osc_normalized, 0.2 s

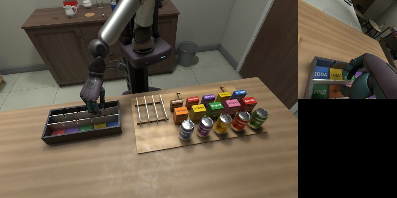R 428 -400 100, 3 -3 -100, 69 -73 5, 18, tips 15 30 124, 24 63 125, 6 63 126, -10 41 62, -22 40 56. Base. Camera 905 -419 623, -59 31 -74, 49 87 -3

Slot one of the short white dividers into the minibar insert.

[0.039, 0.164, -0.006, 0.011, 0.004, -0.326, 0.61, 0.000, 0.000, 0.000, 0.000, 0.000, 0.000, 0.000, 0.000, 0.000, 0.001, 0.001, 0.008, 0.000, 0.000, 0.000, 0.000, 0.000, 0.000]
